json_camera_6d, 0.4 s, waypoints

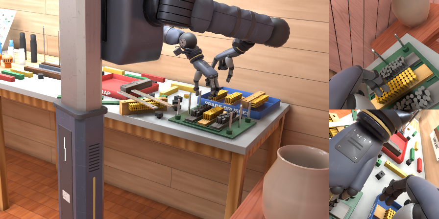R 235 -132 1685, -6 94 32, -82 -23 53, 46, tips 15 16 124, 24 77 125, 7 78 125, -10 40 66, -22 39 60. L 158 -60 1613, -6 95 32, -82 -23 53, 45, tips 15 -17 124, 24 -77 125, 6 -77 125, -10 -40 66, -21 -39 60. Base. Camera 561, 6 -94 -32
{"right": {"position": [0.235, -0.132, 1.685], "rotation": [-0.570, 0.235, -0.787, -0.819, -0.230, 0.525], "gripper": 0.046, "thumb": [0.015, 0.016, 0.124], "index": [0.024, 0.077, 0.125], "middle": [0.007, 0.078, 0.125], "ring": [-0.010, 0.040, 0.066], "little": [-0.022, 0.039, 0.060]}, "left": {"position": [0.158, -0.060, 1.613], "rotation": [-0.571, 0.225, -0.790, -0.819, -0.231, 0.526], "gripper": 0.045, "thumb": [0.015, -0.017, 0.124], "index": [0.024, -0.077, 0.125], "middle": [0.006, -0.077, 0.125], "ring": [-0.010, -0.040, 0.066], "little": [-0.021, -0.039, 0.060]}, "base": [0.000, 0.000, 0.000]}

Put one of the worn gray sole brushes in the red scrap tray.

{"right": {"position": [0.234, -0.132, 1.685], "rotation": [-0.568, 0.234, -0.789, -0.821, -0.227, 0.524], "gripper": 0.046, "thumb": [0.015, 0.017, 0.124], "index": [0.024, 0.078, 0.125], "middle": [0.007, 0.077, 0.125], "ring": [-0.010, 0.040, 0.066], "little": [-0.022, 0.039, 0.060]}, "left": {"position": [0.155, -0.017, 1.628], "rotation": [-0.573, 0.233, -0.785, -0.817, -0.228, 0.529], "gripper": 0.045, "thumb": [0.015, -0.017, 0.124], "index": [0.024, -0.077, 0.125], "middle": [0.006, -0.077, 0.125], "ring": [-0.010, -0.040, 0.066], "little": [-0.021, -0.039, 0.059]}, "base": [0.000, 0.000, 0.000]}
